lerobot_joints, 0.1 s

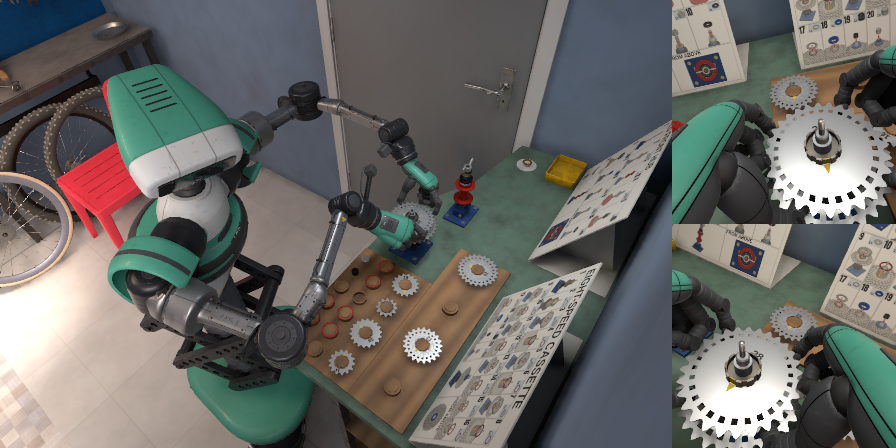R joints 87 16 -76 102 38 -83 107, 541 112 106, 14 45 -88, 96 -28 1, 41, tips 15 8 117, 16 85 117, 7 43 74, -10 40 66, -22 39 59. L joints 92 66 -78 102 95 -52 26, 565 189 107, -11 -40 -91, -96 27 -1, 41, tips 15 -8 117, 15 -85 118, 6 -44 75, -9 -40 66, -21 -39 60. Torso joints 201. Base. Camera 609 -644 995, -21 64 -74, 97 20 -10
{"right_j1.pos": 87.4, "right_j2.pos": 16.2, "right_j3.pos": -76.4, "right_j4.pos": 102.0, "right_j5.pos": 38.2, "right_j6.pos": -83.2, "right_j7.pos": 106.7, "right_grip.pos": 43, "right_thumb_x.pos": 15.2, "right_thumb_y.pos": 7.9, "right_thumb_z.pos": 117.2, "right_index_x.pos": 15.6, "right_index_y.pos": 84.5, "right_index_z.pos": 117.5, "right_middle_x.pos": 6.7, "right_middle_y.pos": 43.5, "right_middle_z.pos": 74.1, "right_ring_x.pos": -9.9, "right_ring_y.pos": 40.1, "right_ring_z.pos": 65.7, "right_little_x.pos": -21.6, "right_little_y.pos": 38.9, "right_little_z.pos": 59.3, "left_j1.pos": 92.2, "left_j2.pos": 65.8, "left_j3.pos": -78.2, "left_j4.pos": 102.0, "left_j5.pos": 95.2, "left_j6.pos": -51.9, "left_j7.pos": 25.9, "left_grip.pos": 43, "left_thumb_x.pos": 15.1, "left_thumb_y.pos": -8.5, "left_thumb_z.pos": 117.0, "left_index_x.pos": 15.2, "left_index_y.pos": -85.3, "left_index_z.pos": 118.2, "left_middle_x.pos": 6.3, "left_middle_y.pos": -43.8, "left_middle_z.pos": 74.5, "left_ring_x.pos": -9.5, "left_ring_y.pos": -40.4, "left_ring_z.pos": 65.6, "left_little_x.pos": -20.9, "left_little_y.pos": -38.9, "left_little_z.pos": 59.7, "t1.pos": 200.7, "forward.pos": 0.0, "left.pos": 0.0, "turn_left.pos": 0.0}

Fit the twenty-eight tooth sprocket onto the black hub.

{"right_j1.pos": 87.0, "right_j2.pos": 18.0, "right_j3.pos": -76.1, "right_j4.pos": 103.8, "right_j5.pos": 38.2, "right_j6.pos": -83.2, "right_j7.pos": 106.5, "right_grip.pos": 43, "right_thumb_x.pos": 15.0, "right_thumb_y.pos": 7.8, "right_thumb_z.pos": 117.2, "right_index_x.pos": 16.7, "right_index_y.pos": 83.3, "right_index_z.pos": 117.3, "right_middle_x.pos": 6.6, "right_middle_y.pos": 43.8, "right_middle_z.pos": 75.2, "right_ring_x.pos": -9.9, "right_ring_y.pos": 40.1, "right_ring_z.pos": 65.6, "right_little_x.pos": -21.4, "right_little_y.pos": 38.9, "right_little_z.pos": 59.2, "left_j1.pos": 91.6, "left_j2.pos": 66.4, "left_j3.pos": -77.7, "left_j4.pos": 100.7, "left_j5.pos": 96.6, "left_j6.pos": -52.3, "left_j7.pos": 23.5, "left_grip.pos": 42, "left_thumb_x.pos": 16.6, "left_thumb_y.pos": -9.0, "left_thumb_z.pos": 116.6, "left_index_x.pos": 15.6, "left_index_y.pos": -84.6, "left_index_z.pos": 117.7, "left_middle_x.pos": 6.2, "left_middle_y.pos": -43.8, "left_middle_z.pos": 75.3, "left_ring_x.pos": -9.5, "left_ring_y.pos": -40.4, "left_ring_z.pos": 64.6, "left_little_x.pos": -20.7, "left_little_y.pos": -38.8, "left_little_z.pos": 59.7, "t1.pos": 200.7, "forward.pos": 0.1, "left.pos": 0.0, "turn_left.pos": 0.0}
